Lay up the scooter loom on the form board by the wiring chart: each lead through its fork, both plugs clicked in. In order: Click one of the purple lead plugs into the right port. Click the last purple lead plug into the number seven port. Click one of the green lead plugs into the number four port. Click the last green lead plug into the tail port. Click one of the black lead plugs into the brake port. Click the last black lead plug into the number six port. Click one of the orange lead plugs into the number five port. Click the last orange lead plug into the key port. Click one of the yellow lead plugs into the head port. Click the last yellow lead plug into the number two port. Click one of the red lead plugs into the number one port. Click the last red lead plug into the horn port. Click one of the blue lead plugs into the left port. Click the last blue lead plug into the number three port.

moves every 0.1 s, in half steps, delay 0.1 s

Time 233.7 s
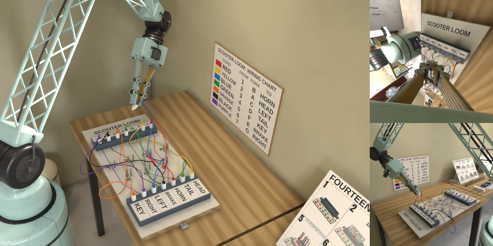C536 R458711573479573435573557539012e431570553

R489556505502492471500
R486542501507492466500
R486532501510494463500
R484526500512494462500
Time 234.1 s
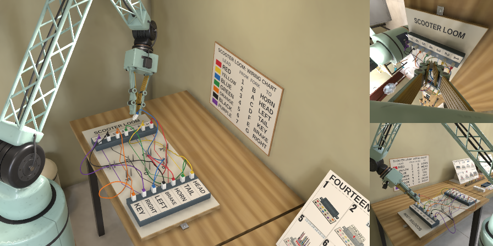C536 R456723574496574432580543542012e425573560

R485526497512494462500
R486524493513496464500
R490522490512496469500
R495520489509496474500
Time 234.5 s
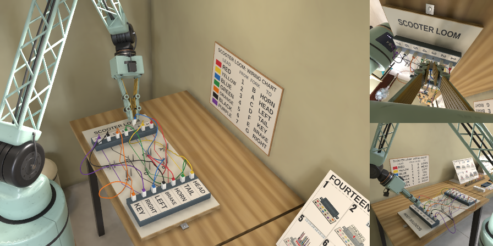C536 R453728573519576438586517547012e413568560

R497516488504498481500
R501512487503500487500
R502510489502500491500
hold
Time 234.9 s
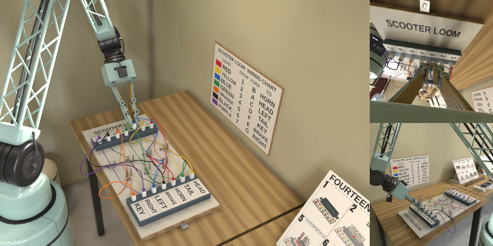C536 R453732570532575442587502549012e408568561

hold
hold
hold
R502504498498500500500
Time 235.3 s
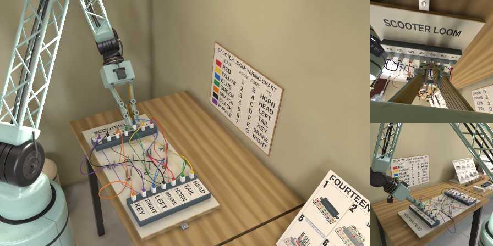C536 R453733570533575442587500549012e407568561

R503508497
R503508497
R502506498
R500510500
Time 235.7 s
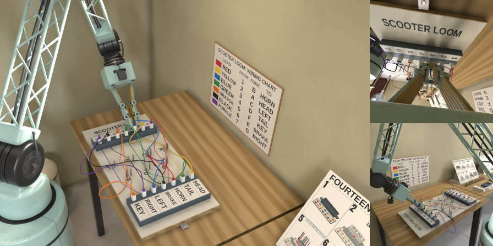C536 R453734569533574441587501549012e408569562

R498514500
R498514500
R500516500
R500518500
